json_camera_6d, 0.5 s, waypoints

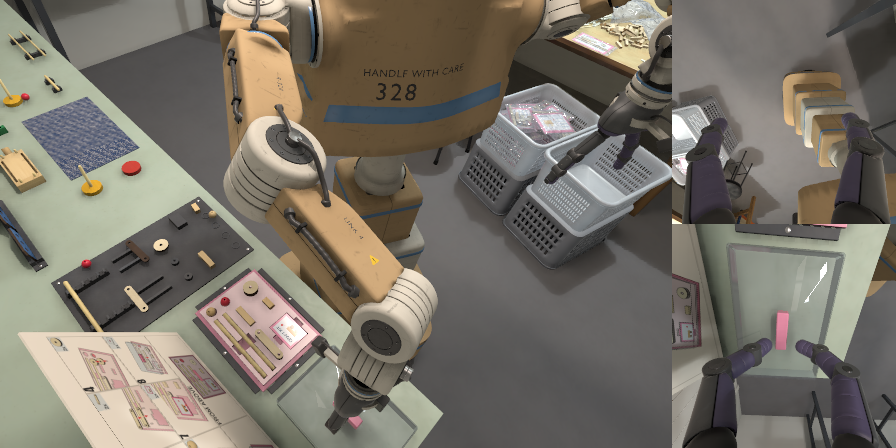R 27 288 641, -7 60 79, 68 -55 48, 26, tips 0 -22 146, 0 21 147. L 440 -95 707, -8 61 79, -95 20 -24, 126, tips 0 75 146, 0 -74 147. Base. Camera 757, 8 -61 -79
{"right": {"position": [0.027, 0.288, 0.641], "rotation": [-0.733, -0.573, 0.367, 0.677, -0.554, 0.485], "gripper": 0.026, "thumb": [0.000, -0.022, 0.146], "index": [0.000, 0.021, 0.147]}, "left": {"position": [0.440, -0.095, 0.707], "rotation": [0.307, 0.769, -0.560, -0.949, 0.200, -0.244], "gripper": 0.126, "thumb": [0.000, 0.075, 0.146], "index": [0.000, -0.074, 0.147]}, "base": [0.000, 0.000, 0.000]}

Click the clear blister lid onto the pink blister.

{"right": {"position": [0.024, 0.290, 0.640], "rotation": [-0.714, -0.587, 0.381, 0.695, -0.535, 0.480], "gripper": 0.026, "thumb": [0.000, -0.022, 0.146], "index": [0.000, 0.021, 0.147]}, "left": {"position": [0.440, -0.095, 0.707], "rotation": [0.307, 0.769, -0.560, -0.949, 0.201, -0.244], "gripper": 0.126, "thumb": [0.000, 0.075, 0.146], "index": [0.000, -0.074, 0.147]}, "base": [0.000, 0.000, 0.000]}
